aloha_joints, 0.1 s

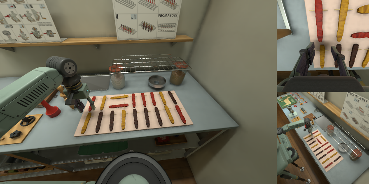R joints -92 103 75 114 72 99 158, 581 237 66, 0 0 -100, -4 -100 0, 51. Torso joints 561. Base. Head -6 43. Camera 238 -9 476, 73 -8 -68, -11 -99 0
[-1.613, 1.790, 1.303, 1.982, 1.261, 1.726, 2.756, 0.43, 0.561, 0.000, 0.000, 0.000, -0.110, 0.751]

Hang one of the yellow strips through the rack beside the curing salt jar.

[-1.618, 1.779, 1.317, 1.989, 1.283, 1.715, 2.760, 0.32, 0.561, 0.000, 0.000, 0.000, -0.109, 0.751]
